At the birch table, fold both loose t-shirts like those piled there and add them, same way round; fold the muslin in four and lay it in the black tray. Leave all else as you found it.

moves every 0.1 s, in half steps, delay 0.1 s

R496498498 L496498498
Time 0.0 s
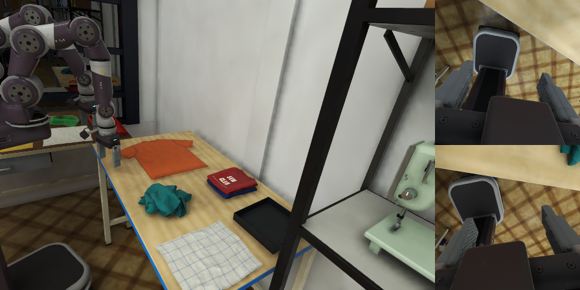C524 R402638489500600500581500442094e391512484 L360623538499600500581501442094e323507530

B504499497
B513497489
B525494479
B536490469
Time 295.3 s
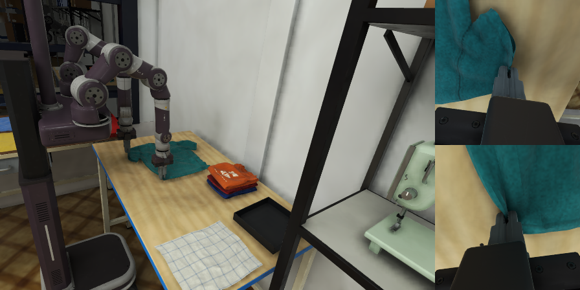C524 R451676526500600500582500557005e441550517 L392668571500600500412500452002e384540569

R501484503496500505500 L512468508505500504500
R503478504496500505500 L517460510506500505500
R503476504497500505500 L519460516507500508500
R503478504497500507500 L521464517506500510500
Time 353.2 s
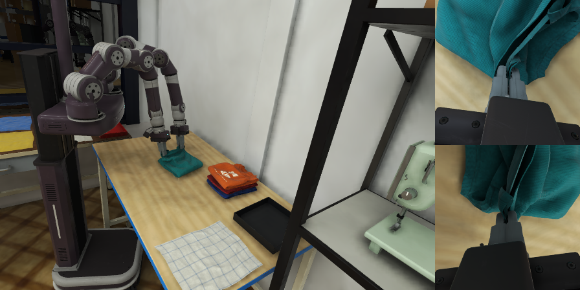C524 R446659557522597491591476465004e421538543 L465659581513597481408519535006e432538588

hold
hold
hold
L499498497
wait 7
R492502503 L492502503
R487508509498500499500 L485508508498500499500
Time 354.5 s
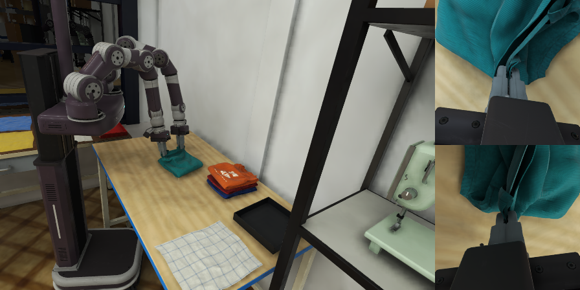C524 R446659558522597491591476465004e421538543 L465660581513597481408519535006e432539588

R483514512 L481514511499500497500
R481516513 L482516514
R481520511499500497500 L481518513
R484522510 L482522509498500499500
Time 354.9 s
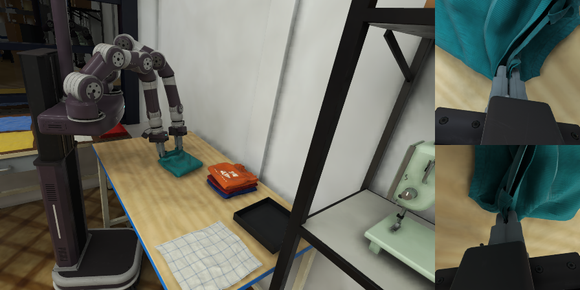C524 R443663561523597490591475465004e418542547 L462663584514597480409520535006e426544590

R485522508 L487524509
R488522507 L487522509
R489522504 L488520506
R492516503 L492516503
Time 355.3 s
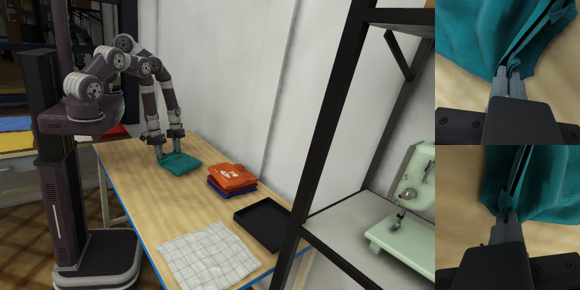C524 R440668562523597489590475465004e417547548 L459668586514597479409521535006e423548591

R496508500 L496508500
hold
hold
hold
hold
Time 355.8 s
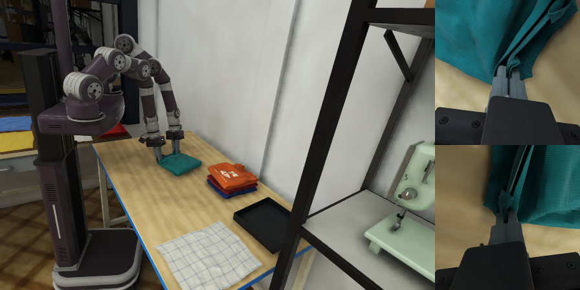C524 R439670563523597490590475465004e416549549 L458670586514597479409521535006e422551592

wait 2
R496500500500500500510 L496500498500500500506
R495500502500500500518 L495500502500500500516
R494496504 L494496504
R492494503500498500508 L491492505501500498508
R489488504 L488488506
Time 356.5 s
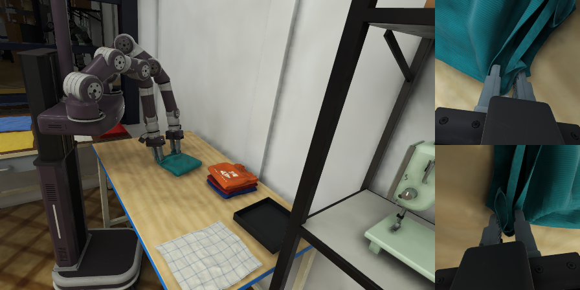C524 R439670564523597490590475465022e415549549 L458670587514597479409521535022e422551592

R487482505500500500508 L488482506500500500508
R487476505 L490476506
R489470504500500500508 L491470509502500501508
R490466502 L492466507
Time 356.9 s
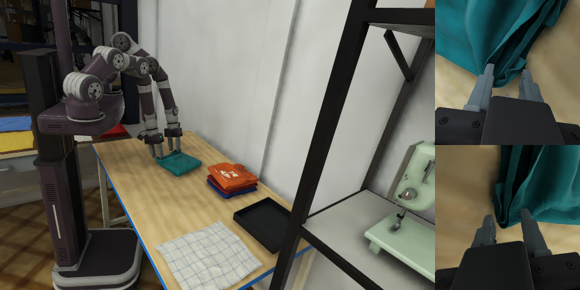C524 R436667565523597490590475466038e413546550 L456667589515597479409521535038e419548593

R490468502 L494468504
R494480499 L495480502
hold
R499498497
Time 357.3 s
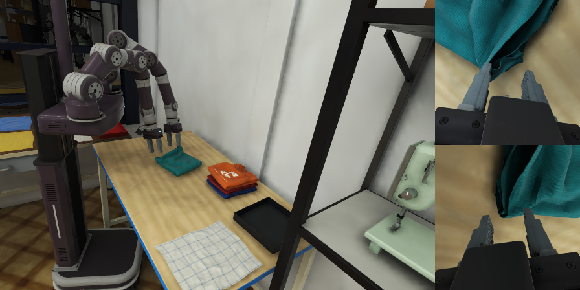C524 R435661566523597490591475466046e412540550 L454661590515597480409521535046e417542593

L499498497
hold
hold
hold
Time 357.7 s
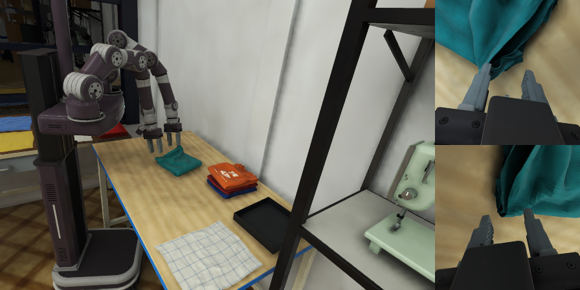C524 R435661566523597490591475466046e412540550 L455661590514597480409521535046e417542593

hold
hold
L494498504501500503500
L485498508504500506500
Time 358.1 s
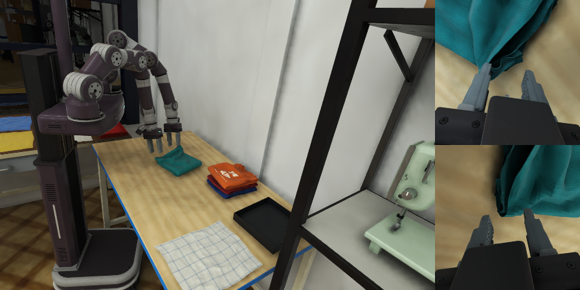C524 R435661566523597490591475466046e412540550 L454661590514597480409521535046e417542593

L481498513507500508500
L478498514509500509500
L477498516510500511500e508492502
L478498514508500511500
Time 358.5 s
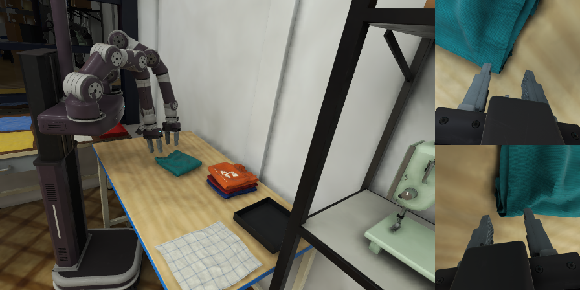C524 R435661566523597490591475466046e412540550 L450661594508599485408513536046e419540594

L481498513507500508500
L484498510507500508500
L489498504
L496498500
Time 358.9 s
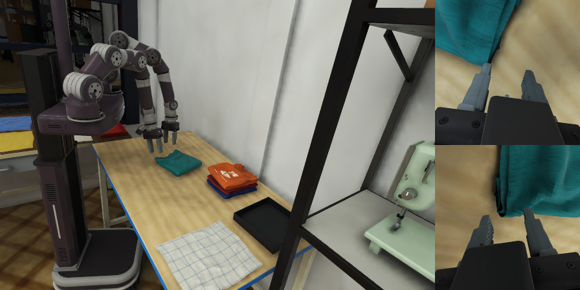C524 R435661566523597490591475466046e412540550 L447661597501599490407505537046e421539595

hold
hold
R504500502502502501500 L511500492499502497500
R509504504504504502500 L525504485497502492500
R514510504505504503500 L532510480496504489500
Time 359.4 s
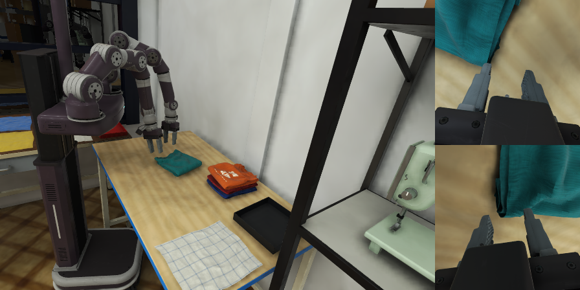C524 R435661566523597490590475465046e412540550 L448661597502599490407506537046e421539595

R514514504505504504503 L534514481494504488503
R510516502505506504500 L527518484494504488500
R504520500 L517522488496504489500
R502526501504502502500 L508526493497502492500
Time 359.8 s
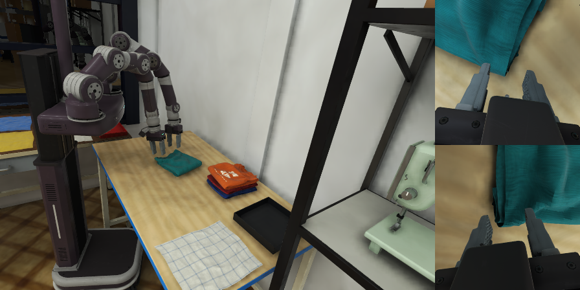C524 R438664567519598492590479461049e416543550 L455664593509599486409514539049e421544593

R501532498 L503530495
R502530496 L502530496501500498500
R500526496 L501526498
R497514496 L499514497
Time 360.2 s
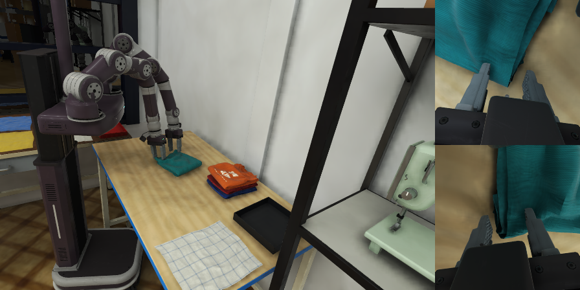C524 R439671568518598493589480460049e417549550 L456671592512598485410518540049e420552593

hold
hold
R499500497 L498498499
hold
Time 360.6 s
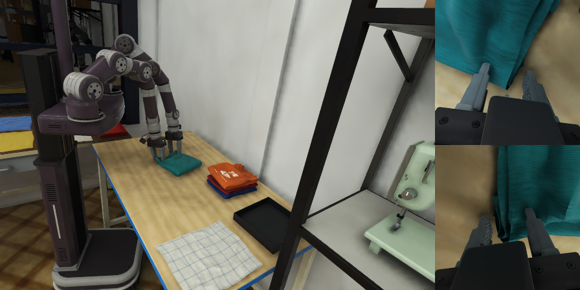C524 R439673568519598493589480460049e417551550 L456673592513598485410518540049e421553593

hold
R498502499 L499502497
R498508499 L497508496
R499510497 L498510499
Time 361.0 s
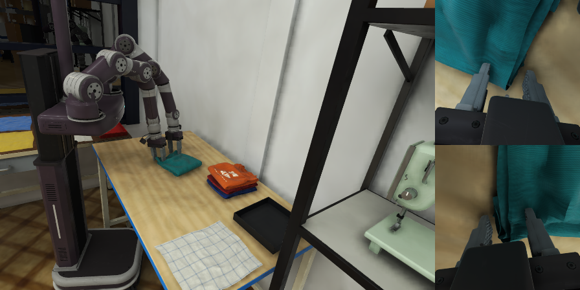C524 R439673568519598493589480460049e417552550 L456674592513598485410518540049e421554593

R499508497 L498508499
hold
hold
hold
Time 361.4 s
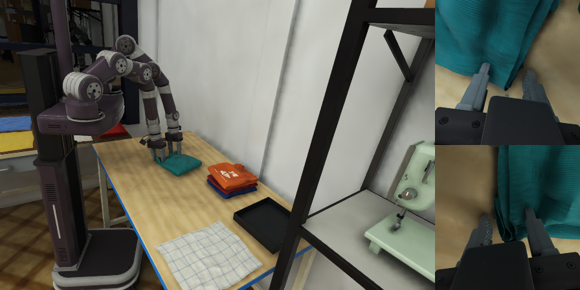C524 R439675568518598494589481460049e418553550 L456675592513598485410518540049e421555593

R502506496498500499493 L502502496500500500493
R504506495498500499487 L504504495500500500487
R506504496501500498500 L507504494
R509502495501500498492 L507500494498500499492
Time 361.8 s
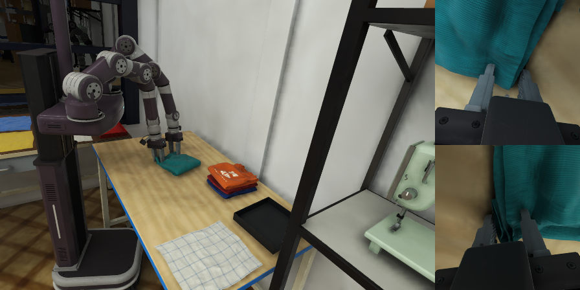C524 R439675567518598493590481460036e418553551 L456676592512598485410517540036e422556593

R511504496 L510502494
R508502497501500498494 L507500494500500500495
R506502496 L506500496
R504504495500500500493 L504500495500500500493
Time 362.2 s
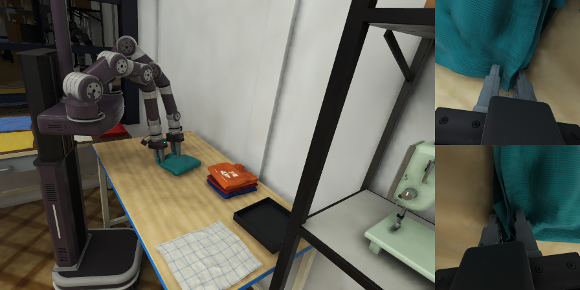C524 R441675567519598493589480460023e419553550 L458676591512598485410518540023e422556592

R505504494 L504502495
R505504494502500501493 L504502495500500500494
R505504494 L505502494
R505506494500500500493 L505504494500500500495e497506496
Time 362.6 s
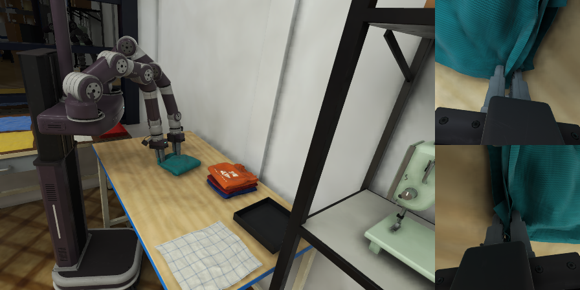C524 R442675566519598493589480460013e420553549 L459675591513598485410518540012e423556592

R505506494499500502494 L504502495e497506496
R502508492499500502500 L502502496e499506497
L502504496
hold
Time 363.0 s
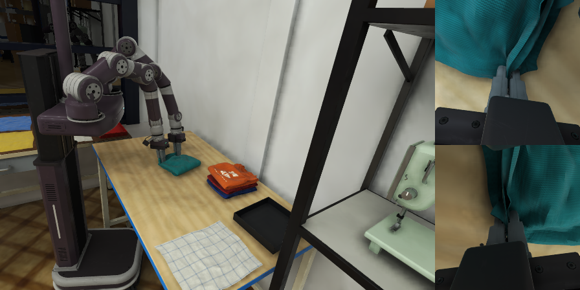C524 R443675566519598493589480460008e421553549 L460676590513598484410518540006e423557592

hold
hold
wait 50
R502498492 L500494496502500501500
R505488489501498503500 L500484496503498504500
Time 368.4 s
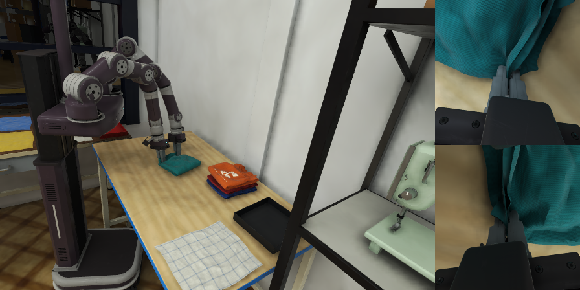C524 R443674566519598493589480460008e421553549 L461675590513598485410518540006e423556591

R505478489503496504500 L503474495
R504468491503498504500 L503466495501498503500
R503466493503498504500 L501464494503498504500
R503468493503498504500 L501466494503498504500
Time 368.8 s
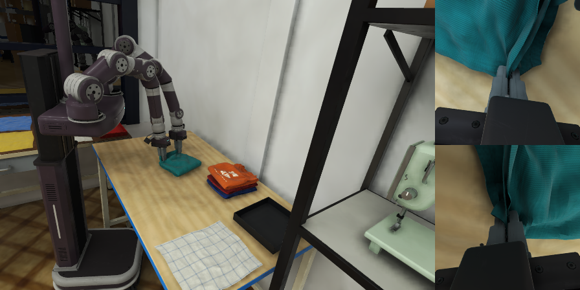C524 R445669564517599495590483461008e422548547 L461670589511598486409515539006e424552591

R505472494501498503500 L503472495503498504500
R504478495501498503500 L500478496
R502486496 L499486497502498501500
hold
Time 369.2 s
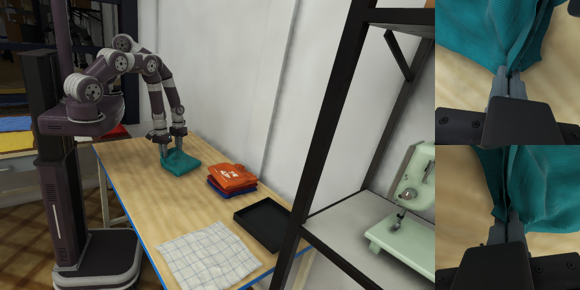C524 R446664563514599497591485462008e424542545 L462664588509599488408513538006e424546589

L499498497500500500500
R497500496
hold
L498498499
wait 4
R496510500499500497500 L500508496497498496500
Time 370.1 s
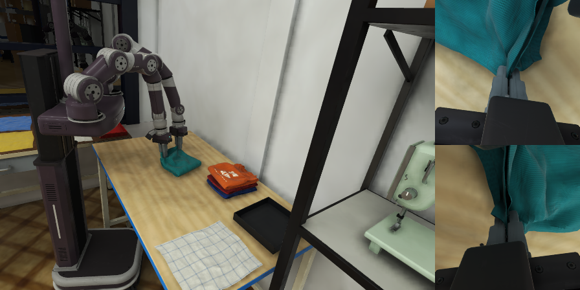C524 R446664563514599497591485462008e424542545 L462664589509599488408513538006e424545589

R492520503497502496500 L503516495495496496500
R490522506497504496500 L500520496495496496500
R490522506498502495500 L501520494495496496500
R492524503498502495500 L501520494494496495500
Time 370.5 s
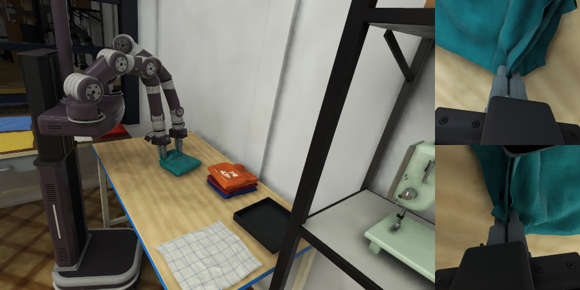C524 R445668564517598494590482461008e423546547 L462668588512598485408516535006e424549590

R492520503499502497500 L501516494494496493500
R495512502 L500510496
hold
hold
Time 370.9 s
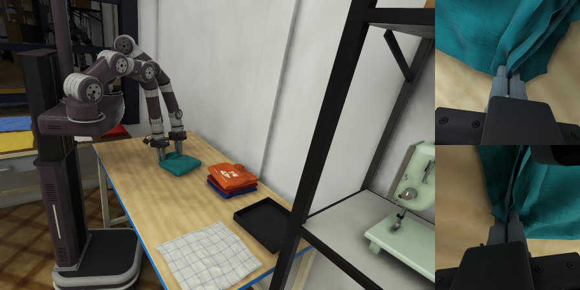C524 R443672565518598493590480460008e421550548 L463671587515597483408520532006e422553590

hold
L496498500500500500508
L491500500500500500522
L488500501
L485502504500500500514
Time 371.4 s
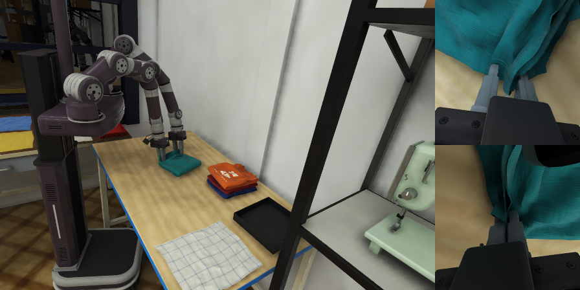C524 R444672565518598493590481460008e421550548 L462671587515597483408520532028e421554590

L483502503
L485500504500500500512
L485500504
L486502502
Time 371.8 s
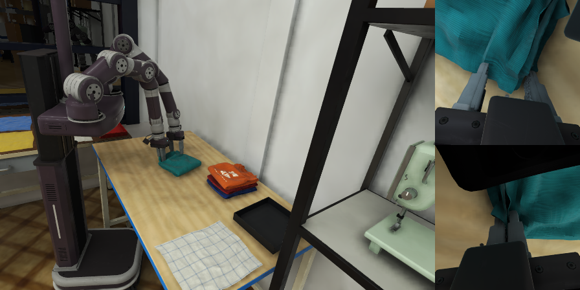C524 R444672565518598493590481460008e421550548 L459672589515597482408521532054e419554591

hold
hold
hold
hold
L495504496502500501500
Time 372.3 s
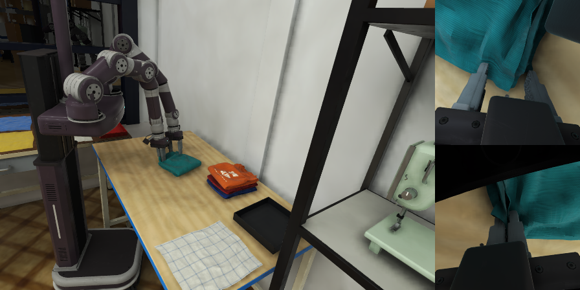C524 R444672565518598493590481460008e421550548 L457672589515597482408520532054e418554591

L494512493
L496512494
L499510497
hold
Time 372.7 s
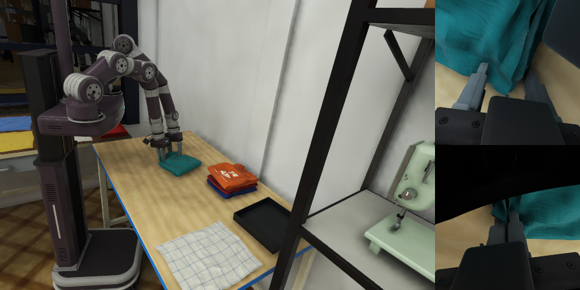C524 R444672565518598493590481460008e421550548 L457675588515597483407520532054e419556591

L498502499500500500492
L501502498
L506502496499500497495
L509502495
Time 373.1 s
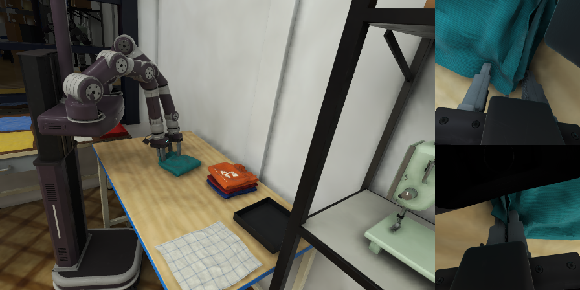C524 R443672565518598493590480460008e421551548 L456675588514598483407519532046e419556591

L507500494499500497493
L510500494496500494500
L504500495496500494494
L506500496496500494500
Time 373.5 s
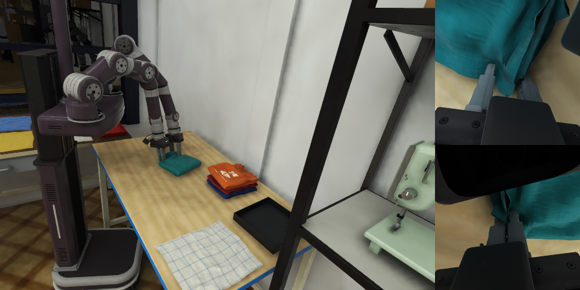C524 R443672565518598493590481460008e421550548 L458675588516597482408522532035e418557591

L507500494496500494494
L509502495496500494500
L509500495495500496493
hold
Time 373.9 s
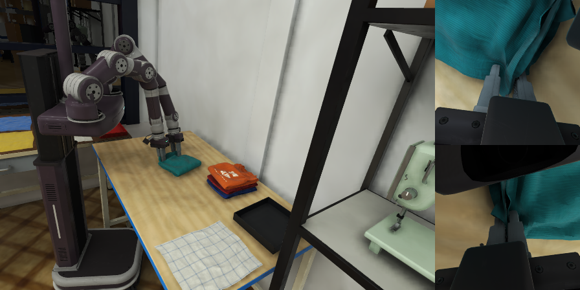C524 R443672565518598493590480460008e421550548 L460675587520596479409526532023e416559591

L504500497498500499494
hold
L501500498500500500496
L504502497498500499500
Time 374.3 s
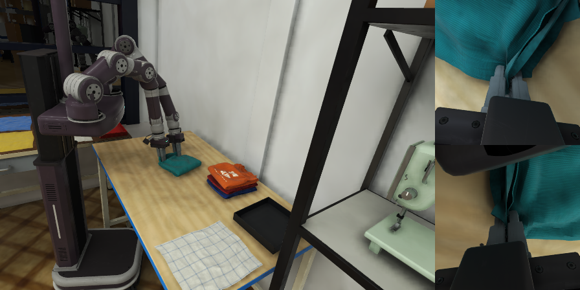C524 R444672565518598493590481460008e421550548 L461675587521595478409527531011e416560591

L504502497
L503502499
hold
hold
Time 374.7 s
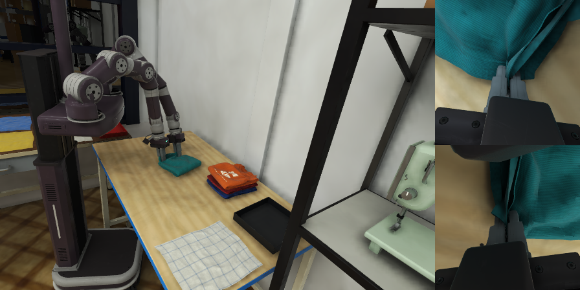C524 R443672565518598494590480460008e421551548 L462675587521595477409528531007e416560592

hold
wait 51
R499492497 L498492499504500502500
R502486496 L497482501506502505500
R503480493500498500500 L497474501507502508500
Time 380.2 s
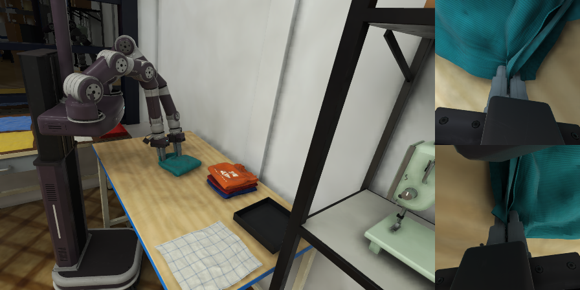C524 R444671565518598494590481460008e421550548 L462674587520595478409527531007e417559591

R502478490e506478501 L497468501511502510500e510480498
R502476492498498499500 L497466501512504512500
R503478495498498499500 L498466504510504511500
R503482495500498500500 L499470502508504511500
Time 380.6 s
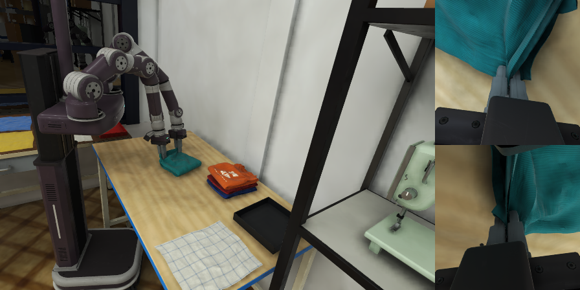C524 R445666564519598493590480462008e422545548 L462668588512598485408517535007e419552590

R503484495500498500500 L499474502506502510500
R499490493 Le539468501
L498494499502500501500
hold
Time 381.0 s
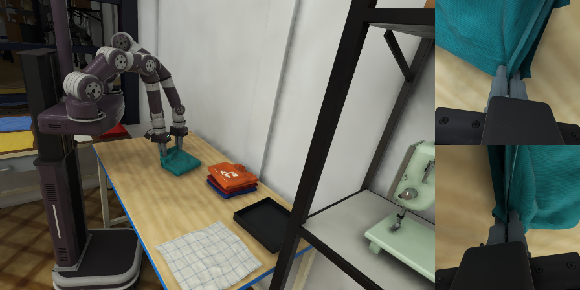C524 R445664563519598493591480463008e422542547 L462664589507599488408511537007e422547589

hold
R502494496500498500500 L502494496502500501500
R505490494502498501500 L504488495
R508480488 L508478493502498501500
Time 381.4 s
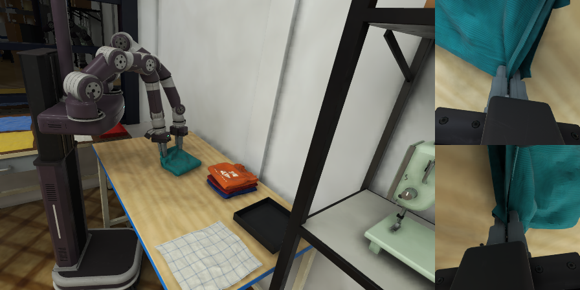C524 R446663563519598494591480463008e422542547 L462663588507599489408510537007e422547588

R511472485501498503500 L510470489501498503500
R517462484503496504500 L511462485503496504500
R521458479503494504500 L514456485503494504500
R522454477503494504500 L513454482503496504500
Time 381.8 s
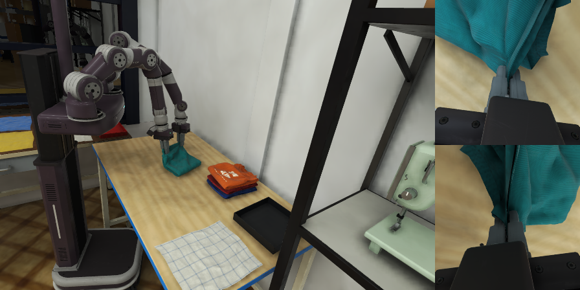C524 R449656560517598496592483465008e425536543 L465656586505599491407508535007e422542586

R520454476502496505500 L513454482503496504500
R520454476502496505500 L512454484502494505500
R519456478503494504500 L512452484502494505500
R519456478503492504500 L509452482503492504500
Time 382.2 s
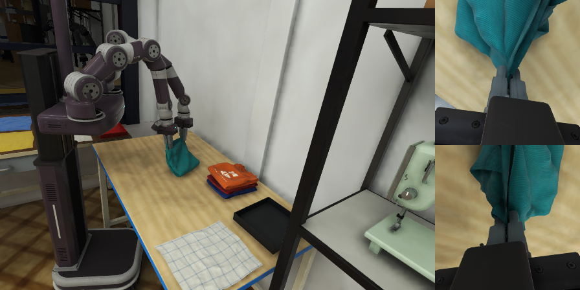C524 R454646556514599499594487469008e429526538 L468646583502600493405504531007e422536583

R518454475500490504500 L507452481503490504500
R519454474500490504500 L505454480500490504500
R519454474503490504500 L505454480500490504500
R518454475503488504500 L503454479503490504500
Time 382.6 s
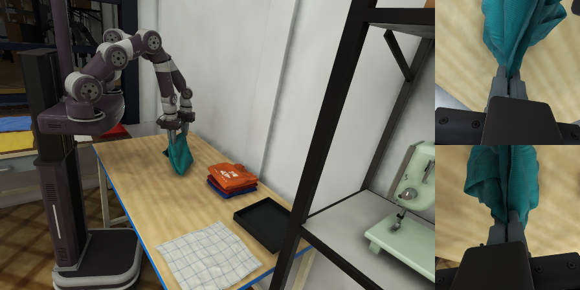C524 R459636551511599501596490475008e432517531 L470636579500600494403501524007e421530581

R516454475500488504500 L501454479503490504500
R516454475500488504500 L501452480500488504500
R516454476500488504500 L500452482500488504500
R513454477500488504500 L496454480500488504500
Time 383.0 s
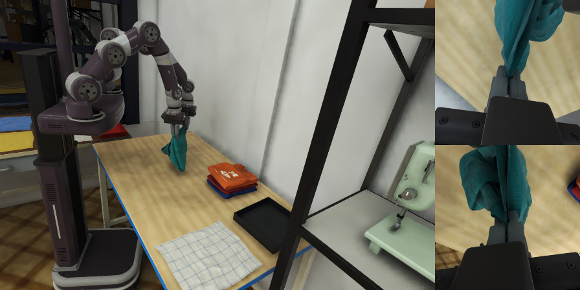C524 R463626545507600504598493484008e432509523 L471626575498600496401499516007e419524578

R511452477501486503500e495486482 L494452480500486504500e493470492
R509452476501484503500e494486484 L490452480501484503500e493464492
R506452474501484503500e494486484 L486452478499484502500e491460491
R504452473501484503500 L483452474499484502500
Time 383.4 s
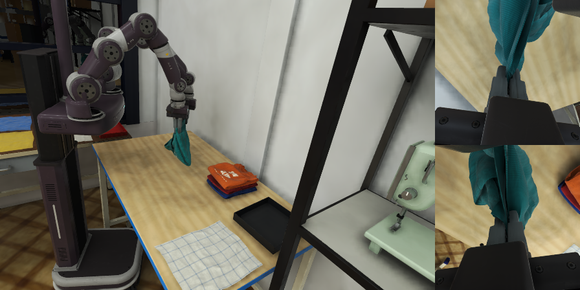C524 R466616540504600505600496495008e430503516 L469616570496600496400496505007e417517576

R501452474499484502500e491486482 L480454473500484504500e490460489
R499452473499484502500e480478473 L477452474500484504500e492454489
R498454472501484503500e482478474 L475454473498486504500
R497460479501486503500 L476460475499486502500
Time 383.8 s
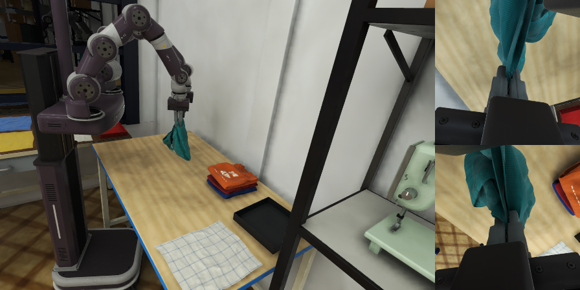C524 R467606534502600506600498507008e426497509 L465605565494600496400494493007e413507574

R497466483499490502500 L479466479499488502500
R497476488499494502500 L485476486499492502500
R497486492499496502500 L492484494499496502500
L495494497
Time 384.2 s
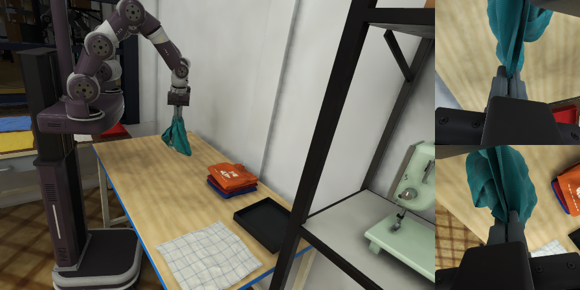C524 R466599531500600506599500514008e423493505 L461599561494600495401493485007e408502573

R498496499
hold
hold
hold
